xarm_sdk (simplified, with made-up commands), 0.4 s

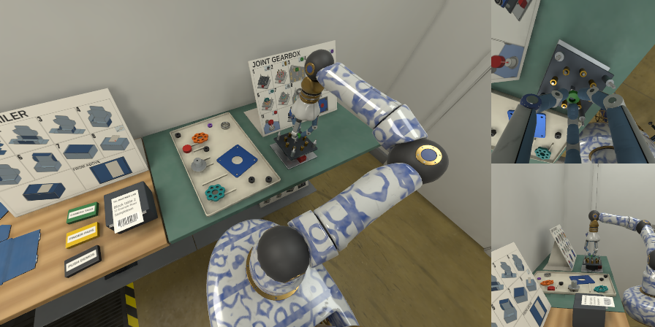R 387 -294 104, 0 0 -100, -100 5 0, 18, tips 0 -17 147, 15 8 147, -15 9 147. Base. Camera 6 118 614, 54 -27 -80, -45 -89 0
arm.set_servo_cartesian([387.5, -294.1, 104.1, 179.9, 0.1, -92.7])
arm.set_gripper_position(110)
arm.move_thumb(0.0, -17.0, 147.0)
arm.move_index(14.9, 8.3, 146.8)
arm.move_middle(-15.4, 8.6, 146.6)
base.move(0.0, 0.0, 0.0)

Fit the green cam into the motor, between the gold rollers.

arm.set_servo_cartesian([387.5, -294.1, 86.3, 179.9, 0.1, -92.6])
arm.set_gripper_position(77)
arm.move_thumb(0.0, -13.8, 145.7)
arm.move_index(12.3, 7.0, 145.4)
arm.move_middle(-12.5, 6.1, 145.4)
